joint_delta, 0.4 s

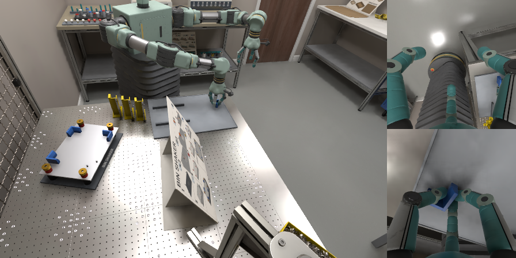R joints 89 -9 -107 60 -109 89 -19, 530 109 25, 0 0 -100, -48 -88 0, 7, tips 0 -16 146, 7 7 143, -7 7 143. L joints 88 63 -74 93 -138 131 -31, 487 426 178, 0 1 -100, 97 -23 0, 94, tips 0 55 146, 47 -27 147, -47 -27 147. Torso joints 326. Base. Camera 1139 -701 767, -50 53 -69, 69 73 6

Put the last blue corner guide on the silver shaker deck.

R505508502523497502528493t500512494i491493494m508493494 L500500500500500500500499i501500500m500500499 B500500500
